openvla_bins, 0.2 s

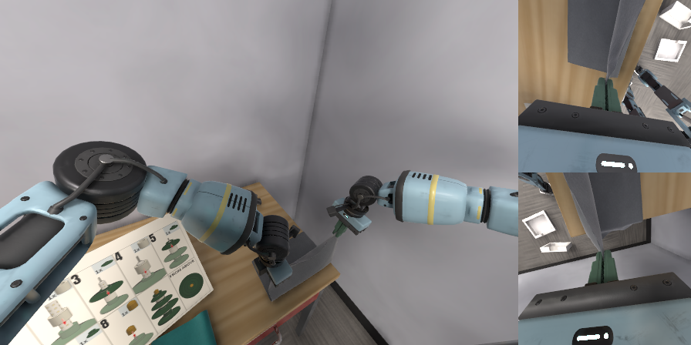R 282 216 622, -12 79 60, -48 -58 66, 2. L 35 295 509, 3 75 66, 48 57 -67, 2. Base. Head -6 34. Camera 1452, 0 -82 -57

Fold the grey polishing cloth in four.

124 127 138 126 131 124 0 124 127 139 123 128 128 0 128 128 128 128 128
